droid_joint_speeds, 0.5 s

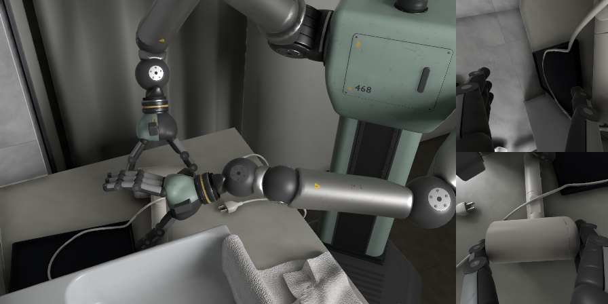R joints 135 16 115 130 68 5 -166, 390 -445 43, 47 26 -84, 49 -87 0, 126, tips 0 -78 143, 23 74 146, 0 77 145, -23 74 146. L joints 59 -15 -74 70 -13 -28 40, 558 -426 95, 46 -84 -30, 12 39 -91, 126, tips 0 76 145, 23 -74 147, 0 -74 147, -23 -74 147. Torso joints 586. Camera 1114 -13 798, -73 -27 -63, -36 93 1

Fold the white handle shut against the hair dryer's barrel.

[0.00, 0.00, 0.00, 0.00, 0.00, 0.00, 0.00, 0.45, 0.000, 0.085, 0.011, 0.000, -0.044, 0.010, 0.000, -0.042, 0.009, 0.000, -0.043, 0.010, 0.00, 0.00, 0.00, 0.00, 0.00, 0.00, 0.00, 0.00, 0.000, 0.000, 0.000, 0.000, 0.000, 0.000, 0.000, 0.000, 0.000, 0.000, 0.000, 0.000, 0.000]
